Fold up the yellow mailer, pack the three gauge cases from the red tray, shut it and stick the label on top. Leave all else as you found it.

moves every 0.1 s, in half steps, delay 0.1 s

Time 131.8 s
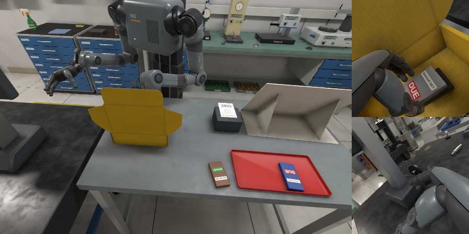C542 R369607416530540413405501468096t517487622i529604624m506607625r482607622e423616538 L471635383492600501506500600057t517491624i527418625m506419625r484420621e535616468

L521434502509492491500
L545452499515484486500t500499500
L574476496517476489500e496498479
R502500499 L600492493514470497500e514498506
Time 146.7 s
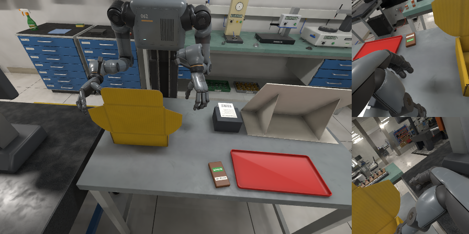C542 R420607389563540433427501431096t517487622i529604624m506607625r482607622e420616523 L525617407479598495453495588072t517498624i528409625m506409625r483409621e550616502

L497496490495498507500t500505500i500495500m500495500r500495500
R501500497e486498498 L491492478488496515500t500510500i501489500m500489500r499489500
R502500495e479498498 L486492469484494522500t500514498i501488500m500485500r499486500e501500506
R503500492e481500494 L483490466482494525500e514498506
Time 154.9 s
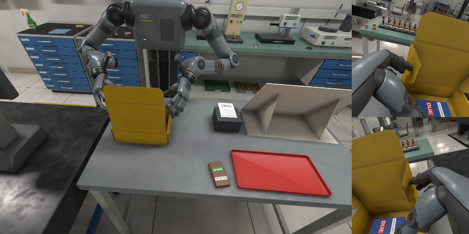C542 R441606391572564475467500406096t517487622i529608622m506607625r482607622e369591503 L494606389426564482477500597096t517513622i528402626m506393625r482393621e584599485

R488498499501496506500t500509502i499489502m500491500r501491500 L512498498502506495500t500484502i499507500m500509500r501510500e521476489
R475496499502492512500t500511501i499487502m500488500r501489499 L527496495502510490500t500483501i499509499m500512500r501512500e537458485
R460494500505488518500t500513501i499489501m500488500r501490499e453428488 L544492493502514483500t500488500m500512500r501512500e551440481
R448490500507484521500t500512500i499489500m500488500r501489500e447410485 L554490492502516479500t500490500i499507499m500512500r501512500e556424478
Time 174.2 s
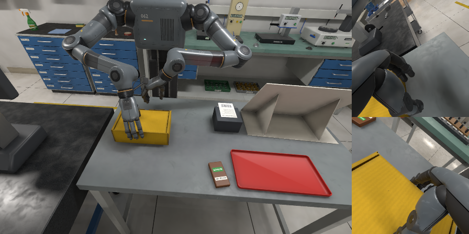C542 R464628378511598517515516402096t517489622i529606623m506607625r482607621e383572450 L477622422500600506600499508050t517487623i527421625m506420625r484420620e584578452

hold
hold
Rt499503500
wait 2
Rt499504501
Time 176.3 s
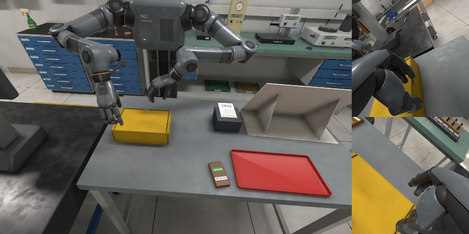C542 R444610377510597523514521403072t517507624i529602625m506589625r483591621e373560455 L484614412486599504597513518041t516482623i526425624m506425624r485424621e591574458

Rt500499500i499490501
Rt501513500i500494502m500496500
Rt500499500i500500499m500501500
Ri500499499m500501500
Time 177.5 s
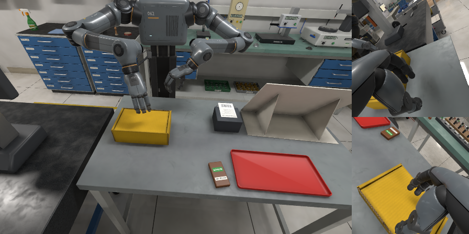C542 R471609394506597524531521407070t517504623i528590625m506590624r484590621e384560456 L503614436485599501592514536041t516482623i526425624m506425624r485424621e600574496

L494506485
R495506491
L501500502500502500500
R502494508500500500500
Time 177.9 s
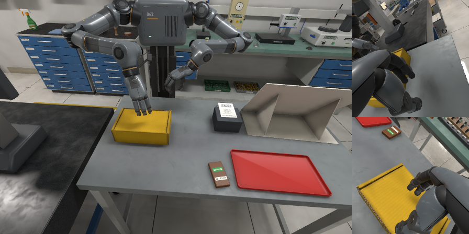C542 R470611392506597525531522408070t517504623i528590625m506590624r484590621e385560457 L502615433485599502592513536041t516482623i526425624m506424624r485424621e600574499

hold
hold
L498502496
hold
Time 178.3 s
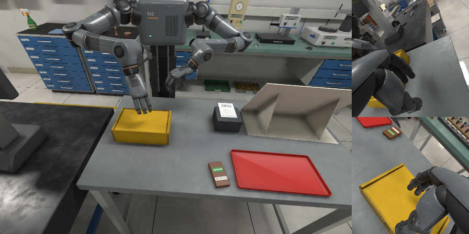C542 R470610393506597525531522408070t517504623i528590625m506590624r484590621e385560457 L503614434485599501593514535041t516482623i526425624m506424624r485424621e600574499

hold
R488498502497490499500t500506500i500495500m500495500r500495500 L520498499496492505500
R474500498494480496500t500511500i499490500m500489500r501489500 L541498492492484506500
R463502494491472496500t500512500i499488500m500488500r501488500 L562498489488478511500
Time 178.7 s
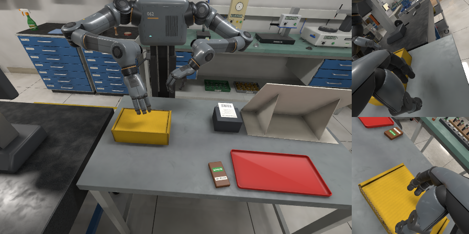C542 R469610393506597525534521408068t517504623i527589625m506589624r484589621e384559458 L504614434484599500592515537041t516482623i526425624m506424624r485424621e601573501

R460502496490468494500t500505500i499493500m500493500r501493500 L574496487485472514500
R457500495490466494500t501508500i500496500m500499500r500495500 L580496486485468514500
R458502497493466495500t500499500i500498500m500498500r500498500 L580498486485468514500
R457502495493468495500t500503500i500497500m500497500r500497500 L580498486483468515500
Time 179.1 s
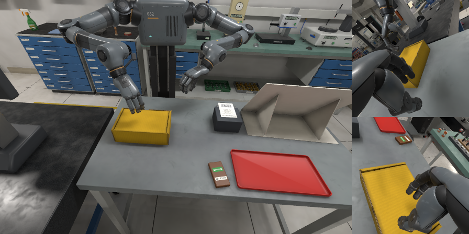C542 R459610392504598518558512419046t517516624i526578625m506579624r485578621e378558463 L521613430475596484578530555041t516482623i526425624m506424624r485424621e607567517

R456504493490468494500t500507499i500495499 L579498487483468515500
R456502493490466494500t501521496i499488498m500494499 L574500491484468513500
R455502496491466496500t500501500i500499500m500499500 L571500497483468511500
R454502494491466496500i500503501 L565498505483468511500
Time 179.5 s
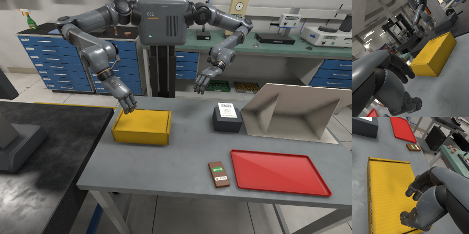C542 R450611390505599513577505436027t517528622i526570624m506574624r485575621e373556468 L538613427471589466560545567041t516482623i526425624m506424624r485424621e609563533

R457504495491466496500 L564498510482466509500
R457502495491466496500 L562498515482466509500
R455502496491466496500 L560500521481466507500
R456502493490466494500e500500500 L557500523481466507500
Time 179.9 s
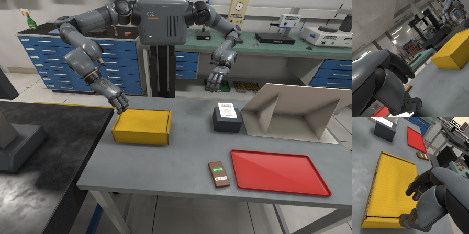C542 R440612389506600507590498457039t517519623i526575625m506575624r485575621e371556470 L552612429475582448538558572041t516482623i526425624m506424624r485424621e601575552

R457504495490466494500 L557498523481464507500
R461502495493470495500 L557498523481464507500
R469502496494476496500 L555498523483466506500
R483500498497486499500 L547498521485472506500
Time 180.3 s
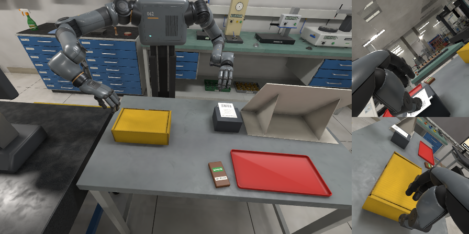C542 R432612388509600503598492480039t517519623i526575625m506575624r485575621e371557470 L565611434487572432516569571041t516482623i526425624m506424624r485424621e581589569

L537500515487478505500
R502500499500500500500 L522502507492486502500
hold
hold
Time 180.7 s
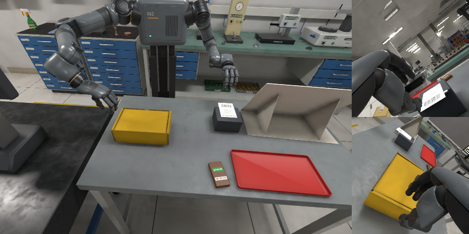C542 R430612388510600502598491484039t517519623i526575625m506575624r485575621e372557470 L572611436495566425504575566041t516482623i526425624m506424624r485424621e567594575

hold
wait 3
Le513494500
hold
hold
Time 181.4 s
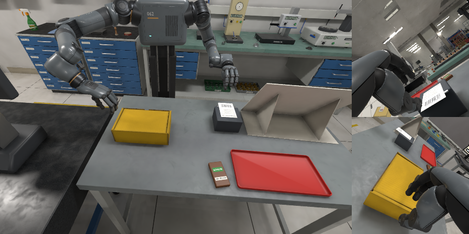C542 R430612388510600502598491484039t517519623i526575625m506575624r485575621e372557470 L572611436496567426504575566041t516482623i526425624m506424624r485424621e568594575

Le508496498
hold
hold
L501526488501500502500t500498500i500501500m500502500r500502500
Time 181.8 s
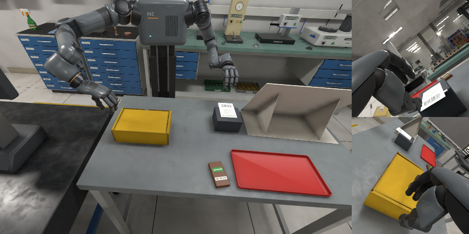C542 R430612388510600502598491484039t517519623i526575625m506575624r485575621e372557470 L572611436496567426505574567041t516482623i526425624m506424624r485424621e569594575

L502554477t500495500i500504500m500504500r500504500
L500570464m500504500r500504500e487540457
L499568458i500504500m500504500r500504500e483544450
L497548454t500497500i500504500m500504500r500504500e490536451
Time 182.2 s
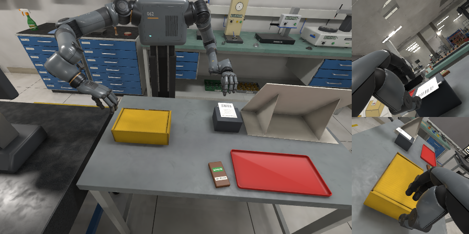C542 R430612388510600502598491484039t517519623i526575625m506575624r485575621e372557470 L572621432495567426504574567034t517478623i526428624m506428624r485428620e568599569

L497524454t500497500i500504500m500504500r500504500e501526454
L498510461t500497500i500504500m500504500r500504500e507518461
L500504469t500497500i500504500m500504500r500504500e506512468
L499500480t500497500i500504500m500504500r500504500e503506480
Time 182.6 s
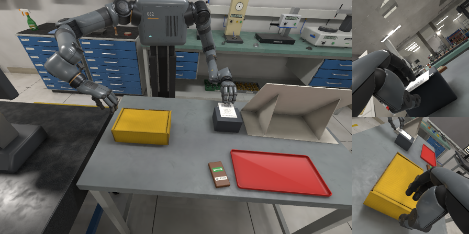C542 R430612388510600502598491484039t517519623i526575625m506575624r485575621e372558470 L571628422495567426504574567027t517475623i525432624m506432624r486432620e567605559

L500500491t500496500i500504500m500504500r500504500e502502490
L499498498i500504500m500504500r500504500e501500497
L500496500t500496500i500504500m500504500r500504500e502500499
L501494502t500496500i500504500m500504500r500504500e503500501
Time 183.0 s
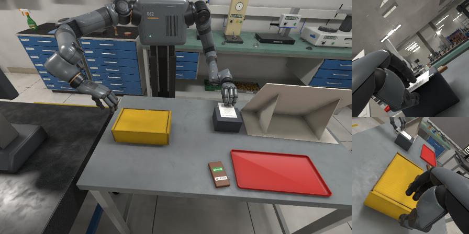C542 R430612388510600502598491484039t517519623i526575625m506575624r485575621e372557470 L571628419495567426504574567018t517471623i525437624m506437624r486437620e567606557

L501492502t500496500i500504500m500504500r500504500e503498501
L500492500t500496500i500504500m500504500r500504500
L500492500t500496500i500504500m500504500r500504500
L499484498t500496500i500505500m500505500r500504500
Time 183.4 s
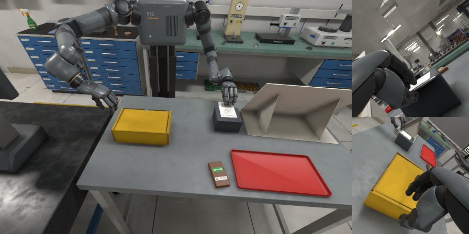C542 R431612388510600502598491484039t517519623i526575625m506575624r485575621e372557470 L571626419495567426504574567009t517467623i525442625m506442624r486442621e568606557

L500474496t500496500i500505500m500505500r500504500
L499464494t500496500i500505500m500504500r500504500
L501454493t500496500
L499442494t500495500m500501500
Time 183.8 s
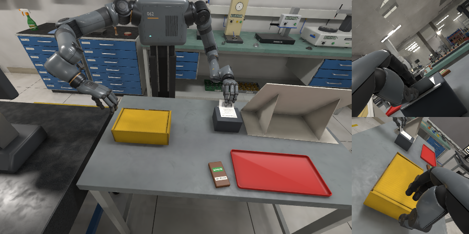C542 R430612388510600502598491484039t517519623i526575625m506575624r485575621e372557470 L571622418495567426504574567000t517463624i524447625m506447625r487446621e570605556

L500434496t500498499r500503500
L500428500t501495498i500504498m500502499r500504500
L493430499t501491496i499507497m500504498
L456456489t501490496e509502482
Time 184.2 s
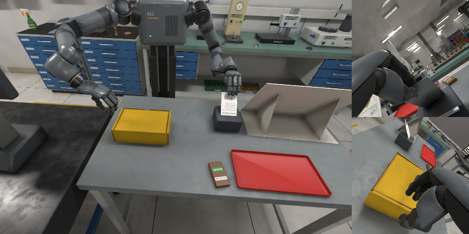C542 R430612388510600502598491484039t517519623i526575625m506575624r485575621e372557470 L571607417495567426504574567000t517462624i524448625m506447625r487450621e578600556

L417482478498500501500r500501500
L396496473497498504500
L391498473
L392500474499500503500
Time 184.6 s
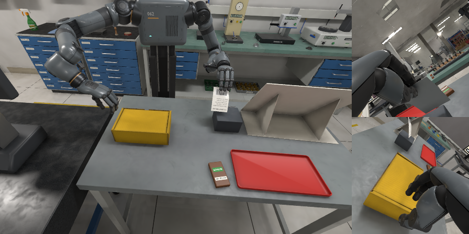C542 R431612388509600502598491484039t517519623i526575625m506575624r485575621e372557470 L556602413495567426502575567000t516461623i524449624m506448625r487452621e572606550

L397500474499500503500
L397500474
L394498474499500503500e427524459
L394498474499498503500e452514455
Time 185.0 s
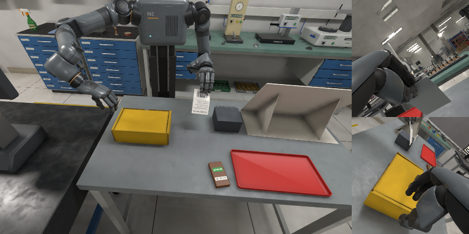C542 R431612388509600502598491484039t517519623i526575625m506575624r485575621e372557470 L533602408494566425501575566000t516461623i524449624m506448625r487452621e554615541

L395500475499498503500e474508450
L397500474499500503500e486506442
L399500473499500503500e495502433
L397500474499500503500e503498422
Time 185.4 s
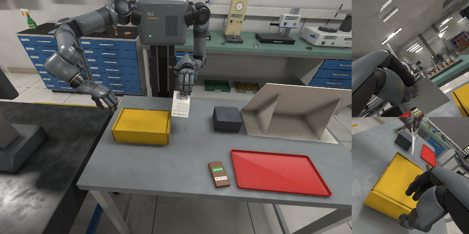C542 R430612388510600502598491484039t517519623i526575625m506575624r485575621e372557470 L510601402494566425499575566000t516461623i524449624m506448625r487452621e546617530

L397500474497500504500e503492415
L396500473499498503500e501484405
L397498474499498503500e493476400
L400498475499500503500e485470402
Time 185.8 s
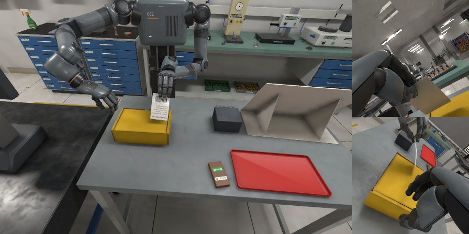C542 R430612388509600502598491484039t517519623i526575625m506575624r485575621e372557470 L487601396494565424496576565000t516461623i524449624m506448625r487452621e546616512

L404500475499500503500e478466405
L425500480e479468425
L452500489501500502500e488474450
L478498496e494486476
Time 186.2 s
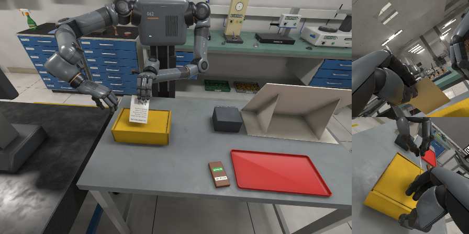C542 R430612388510600502598491484039t517519623i526575625m506575624r485575621e372557470 L466601391494564423494577564000t516461623i524449624m506448625r487452621e541609492

hold
hold
hold
L500520500491500491500
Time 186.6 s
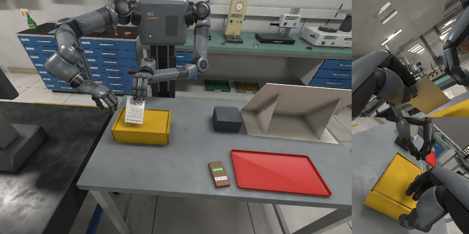C542 R431612388510600502598491484039t517519623i526575625m506575624r485575621e372557470 L463601390493564423494576564000t516461623i524449624m506448625r487452621e540607489

R502500499 L500538500484498486500
R514502497501498502500 L502540504483500489500
R532504492500498504500 L502534508484500495500
R561506487501496506500 L502532517492500497500
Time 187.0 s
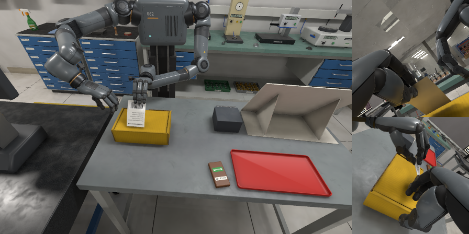C542 R431612388509600502598491484039t517519623i526575625m506575624r485575621e373558469 L463606390498558419498581558000t516461623i524449624m506448625r487452621e542607489

R585508481504494507500 L501532524500500500500
R597508479504494507500 L504536525
R597510479504494507500 L503540523502500499500t502491497m500504497
R584518484504496507500e560506455 L502546517
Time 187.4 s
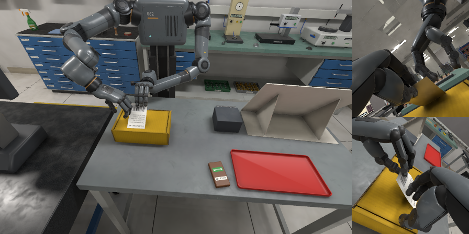C542 R448614384504600505599496488039t517519623i526575625m506575624r485575621e382561460 L464614395498554416499584554000t516461623i524449624m506448625r487452621e543608491

R565528491501496506500e547506469 L501546511
R536542500499498503500e526516489 L501530506
R509552509e506522504 L499510503
R497544508 L498500501
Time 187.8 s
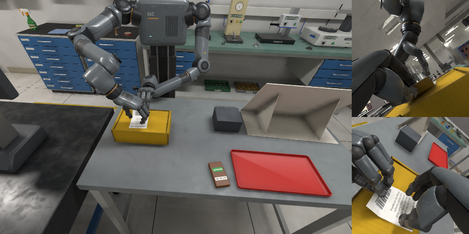C542 R462620381500600507600501491039t517519623i526575625m506575624r485575621e393563453 L464622398498554416500584554000t517461623i524449624m506448624r487452621e544610493

R497530504
R496524502
R498524501 L499498498
L499498498m500503499r500502499
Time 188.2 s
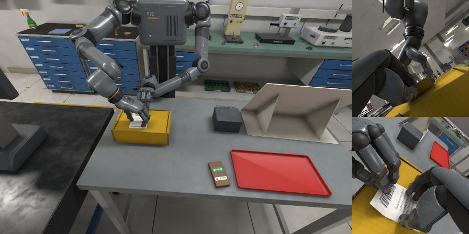C542 R462625382500600506600500491039t517519623i526575625m506574624r485575621e393565453 L464623398499555416500584555000t517462623i524449624m506449623r487451621e544609493

Ri500501500m500502502
Rm500503502 Lt501493498i500504498m500502499
Lt500498500i500501500m500501500r500501500
Rt500501501 Lt500501500i500499500m500499500r500499500
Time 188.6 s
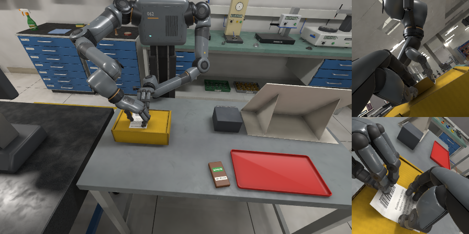C542 R462625382500600506600500491040t517518623i526574625m506573624r485575621e393565453 L464623398499555416500584555000t517462623i524449624m506449624r487451621e544609493

Rm500504503 Lt500501500i500499500m500498500r500498500
Rm500505503 Lt500502500i500498500m500497500r500497500
Lt500502500i500497500m500497500r500497500
Lt500505499i501492500m500493500r499493500
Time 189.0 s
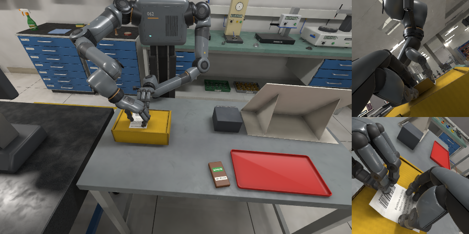C542 R462625382500600505600500491040t517518624i526575625m506573624r485575621e393565453 L464622398499554416500584554001t517464624i524448624m506447624r487450621e544609493

Rm500506502 Lt500510499i501487500m500489500r499487500
Rt500501500 Lt501511499r499489500
Rm500507503 Lt500509500m500493501r499491500
Lt500507500r500495500
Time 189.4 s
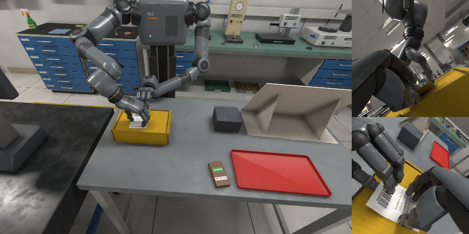C542 R462625382500600505600500491040t517518624i526575625m506573624r485575621e393565453 L464622398499554416500584554020t517473623i525436624m506437624r486439621e544609493

Rm500508503
Lt500506500
hold
Rt500501499m500509502 L500502500
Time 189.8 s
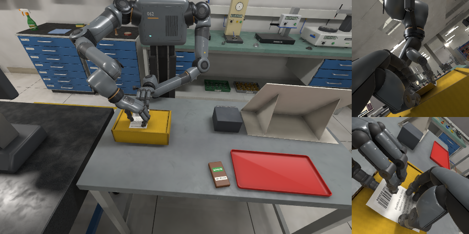C542 R462625382500600505600500491039t517518624i526575625m506573624r485575621e393565453 L464622398499554416500584554024t517474623i525434624m506434625r486434621e544609493

L498500501
L499498503t500505501
Rm500509503 L498498505
L500498509t500502501
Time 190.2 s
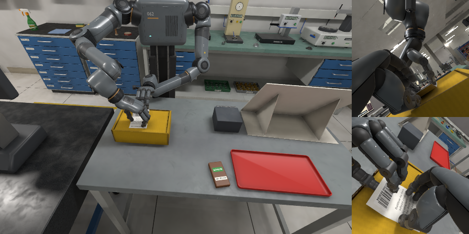C542 R462625382500600505600500491040t517518623i526575625m506574624r485575621e393565453 L464621398499554416500584554027t517478623i525434624m506434625r486434621e544610493

Rm500510504 L500498518t500500501
L500496527
Rt499501501 L500496534t499499499e512504514
L503500528t499496499
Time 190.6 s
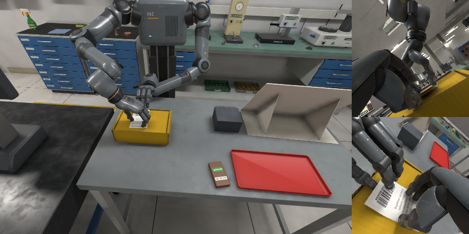C542 R462625382501600505600500491040t517519623i526575625m506575624r485575621e393565453 L464620401498554416500584554028t517478624i525434624m506434625r486434621e545610495

Rt499500501 L502504512t500495499
L500504500t500496500
Rt499499500
hold
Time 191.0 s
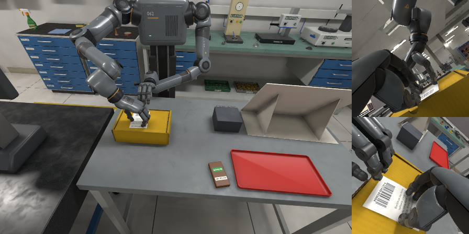C542 R462624382501600505600499490039t517520624i526575625m506575625r485575621e393565453 L465620406499554416500584554024t517474623i525434624m506434625r486434621e547611497

Rt499498500
hold
Rt498498500 L501502493
L500504491
hold
Rt498498500 L501504493
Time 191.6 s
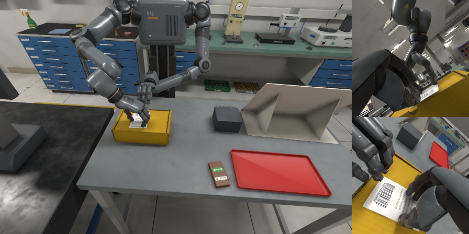C542 R462624382501600505600499490039t517519624i526575625m506575625r485575621e393565453 L465620405499554416500584554023t517473624i525434624m506434625r486434621e546611497

hold
Rt498497500
R496520502 L503502501t500503500i500496500m500496500r500496500
R496506502 L512498514t500509500i501491500m500491500r499491500
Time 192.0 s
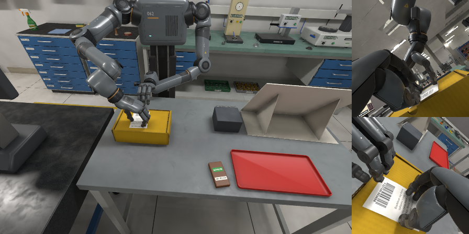C542 R462624382501600505600499490040t517519624i526575625m506575625r485575621e393565453 L465620405498554416500584554023t517473624i525434624m506434625r486434621e546611497

R498492505 L524492526503500501500t500514500i501486500m500486500r499489500
R503488523t501501500 L549482524506504504500t500517500i502483500m500484500r499487500
R504490538 L574474513509508504500t500518500i502482500m500482500r499485500
R501502533m500494498 L594468490514512506500t500516500i501485500m500485500r499484500
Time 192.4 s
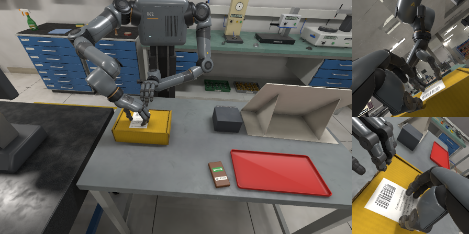C542 R462623383501600506600500490046t515517624i526575625m506582627r485575621e391565454 L468619409498556417500583556043t517483624i526423625m506423625r485424621e553612501

R500516518t501501500m500492497 L600466467518514509500r499487500e595466510
R498526505 L601468455519516511500e596454502
R500522500 L601468452519516511500e591446502
R496504500m500498500 L602468454521514510500e587438503
